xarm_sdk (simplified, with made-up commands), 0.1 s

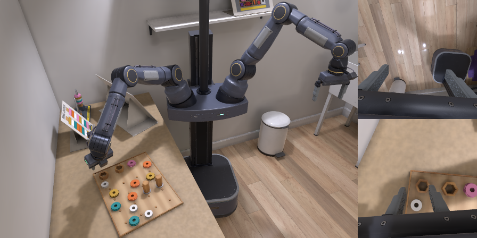R 471 -567 918, -40 -30 -87, -60 80 1, 44. L 388 498 1120, 0 0 -100, 0 -100 0, 110. Base. Camera 1331 -228 1730, -82 4 -57, 8 100 -5
right.set_servo_cartesian([470.6, -567.0, 918.3, 179.6, -30.1, -142.9])
right.set_gripper_position(337)
left.set_servo_cartesian([388.2, 497.6, 1119.9, 180.0, 0.1, 0.0])
left.set_gripper_position(850)
base.move(0.0, 0.0, 0.0)

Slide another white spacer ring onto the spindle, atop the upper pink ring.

right.set_servo_cartesian([496.9, -557.6, 882.4, 180.0, -30.0, -142.9])
left.set_servo_cartesian([387.8, 497.5, 1119.9, 179.9, 0.1, 0.0])
